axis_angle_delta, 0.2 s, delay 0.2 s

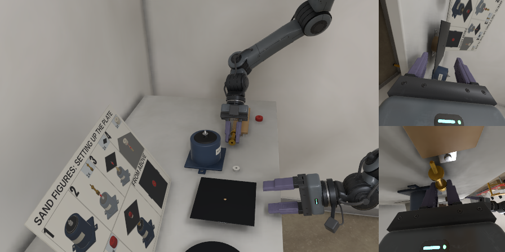R 322 -183 25, 1 66 -75, -100 1 0, 25. L 196 128 61, 97 0 -24, 24 0 97, 66. Base. Camera 244 750 640, 21 -83 -51, -98 -21 -5

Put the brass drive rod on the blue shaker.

right position: 0.7 0.8 4.9; rotation: 0.01 -0.72 0.70 19.5; gripper: 0.0
left position: 0.0 0.0 0.0
base: 0.0 0.0 0.0
